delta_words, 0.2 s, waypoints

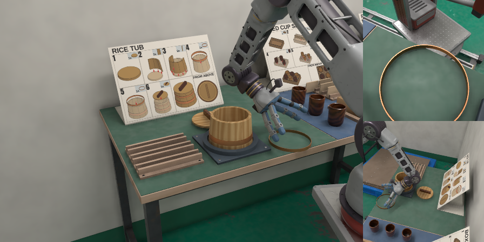R 330 501 969, 64 58 -51, -62 0 -79, 126, tips 19 -92 136, 18 93 137, -18 88 140, -18 -88 140. Camera 562, -2 44 90, 100 5 0

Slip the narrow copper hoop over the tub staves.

R left 1 down 8 away 1 tipaway 0t500500500i500500500m500500500r500500500
